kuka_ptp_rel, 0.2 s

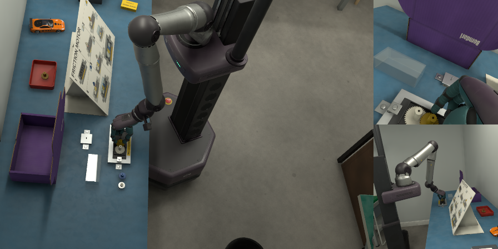R joints -21 64 18 119 43 -52 12, 434 219 51, 13 28 -95, 91 -41 0, 9, tips 15 30 124, 16 64 126, 6 43 72, -10 40 63, -22 40 57. Torso joints 831. Base. Camera 860 940 1730, -37 -36 -86, -88 43 20

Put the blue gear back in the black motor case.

PTP_REL {A1 -0.06, A2 -0.66, A3 0.13, A4 0.27, A5 0.48, A6 0.23, A7 -0.29}
GRIP(8.6)
SET_ring({ring_x 0.1, ring_y -0.1, ring_z 1.2})
SET_little({little_x -0.4, little_y 0.0, little_z 1.0})
